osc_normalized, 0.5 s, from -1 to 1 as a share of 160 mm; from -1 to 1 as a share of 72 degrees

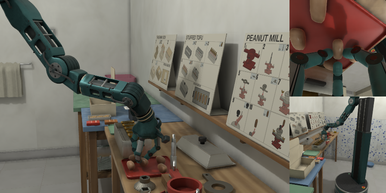R 304 -416 844, 3 25 -97, -80 58 13, 21, tips 0 -18 152, 16 9 152, -16 9 152. Base. Camera -483 -1101 1259, 75 64 -19, 65 -76 0

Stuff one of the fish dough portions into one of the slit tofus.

[0.245, 0.342, 0.448, -0.001, 0.003, 0.195, 0.77, 0.000, 0.000, 0.000, 0.000, 0.000, 0.000, 0.000, 0.000, 0.000, 0.000, 0.000, 0.000]
